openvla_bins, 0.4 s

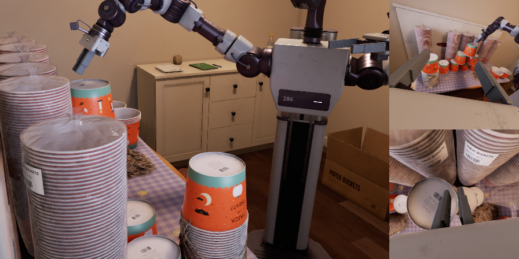R -385 -182 1244, -52 85 2, -59 -37 72, 16. L 407 -226 1045, -98 11 -16, -18 -31 93, 104. Camera 1444, 3 -93 -36

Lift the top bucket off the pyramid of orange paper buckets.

129 131 130 128 128 128 39 128 128 128 128 128 128 255
